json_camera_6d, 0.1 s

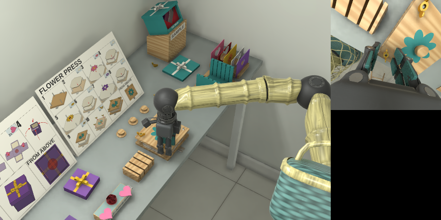R 4 130 1652, 0 69 72, 27 -69 67, 40. Base. Camera 2143, 0 -69 -72
{"arm": {"position": [0.004, 0.130, 1.652], "rotation": [-0.964, -0.190, 0.188, 0.268, -0.694, 0.669], "gripper": 0.040}, "base": [0.000, 0.000, 0.000]}

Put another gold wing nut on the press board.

{"arm": {"position": [0.004, 0.120, 1.642], "rotation": [-0.964, -0.190, 0.188, 0.267, -0.694, 0.669], "gripper": 0.040}, "base": [0.000, 0.000, 0.000]}
